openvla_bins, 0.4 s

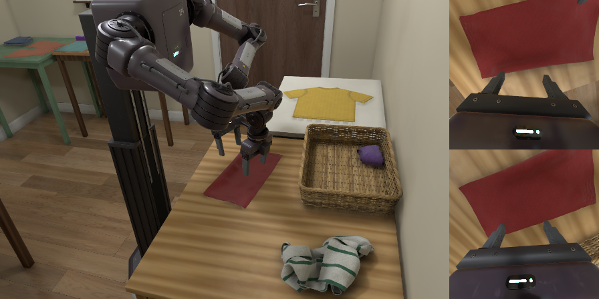R 104 56 1260, -2 78 62, 69 -44 57, 82. L 21 -9 1369, 17 87 46, -69 44 -57, 82. Base. Camera 820, -8 -84 -54

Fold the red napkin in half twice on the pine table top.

136 120 151 124 89 102 189 121 146 112 124 88 103 191 128 128 128
